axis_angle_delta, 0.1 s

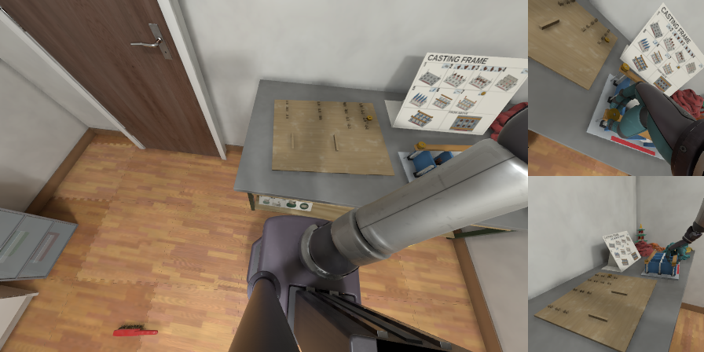R 333 -406 117, 0 1 -100, 100 2 0, 20, tips 15 29 124, 23 64 125, 6 65 125, -10 41 57, -22 41 51. Base. Camera 2 161 672, 44 6 -90, 14 -99 0

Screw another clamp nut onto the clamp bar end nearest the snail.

position: -0.1 0.0 0.2; rotation: -0.01 0.00 -1.00 37.0; gripper: 0.5; thumb: 0.1 1.2 -0.3; index: 0.0 -0.4 -0.1; middle: 0.0 -0.6 -0.2; ring: 0.0 0.1 -0.1; little: 0.0 0.0 0.0
base: 0.0 0.0 0.0
